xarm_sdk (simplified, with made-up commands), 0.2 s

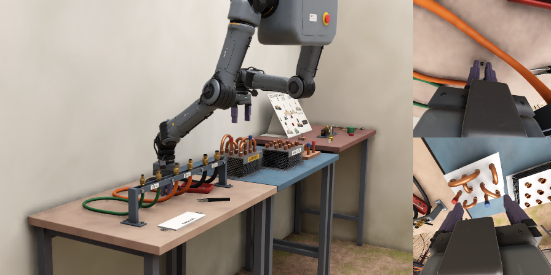R 475 -327 254, 0 0 -100, 0 -100 0, 94. L 397 274 25, 0 0 -100, -92 -40 0, 16. Base. Camera -1072 1828 592, 62 -76 -16, -77 -63 1
right.set_servo_cartesian([475.5, -327.0, 254.2, 180.0, 0.0, 0.0])
right.set_gripper_position(850)
left.set_servo_cartesian([397.2, 274.1, 24.8, 179.9, 0.0, -66.3])
left.set_gripper_position(140)
base.move(0.0, 0.0, 0.0)

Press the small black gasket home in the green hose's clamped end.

right.set_servo_cartesian([475.6, -327.0, 254.3, 180.0, 0.0, 0.0])
left.set_servo_cartesian([397.7, 274.5, 16.2, 179.9, 0.0, -66.3])
base.move(0.2, -0.1, 0.0)
